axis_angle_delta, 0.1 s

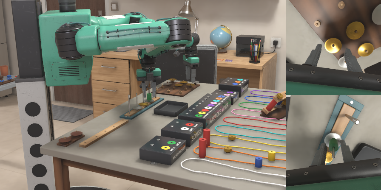R 391 42 51, 0 0 -100, 100 0 0, 34. L 647 281 59, 0 0 -100, -19 98 0, 56. Base. Camera 156 -1776 569, 11 96 -27, 99 -12 -2

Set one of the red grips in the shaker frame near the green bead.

right position: 0.1 -0.1 3.3; gripper: 4.2
base: 0.0 0.0 0.0
